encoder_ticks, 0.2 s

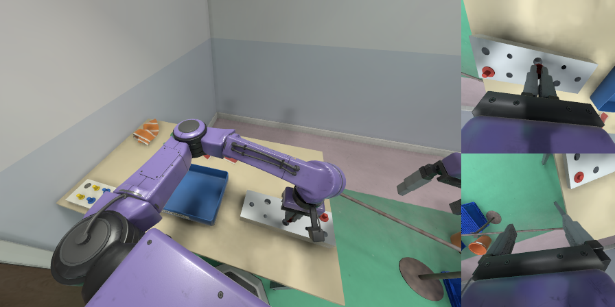R joints 152 47 33 97 -22 -101 59, 498 -312 1040, 0 0 -100, 0 100 0, 94. L joints 89 14 93 108 -52 -114 144, 365 -47 902, 0 0 -100, -22 98 0, 9. Torso joints 677. Base. Head 28 48. Camera 120 37 1392, 59 31 -74, 47 -88 0
3780,2578,2426,3150,1800,901,2716,94,3063,2208,3111,3276,1459,747,3689,9,677,0,0,2048,2367,2595

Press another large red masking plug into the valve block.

3780,2578,2426,3150,1800,901,2716,94,3055,2208,3105,3276,1445,754,3684,0,677,0,0,2048,2367,2595
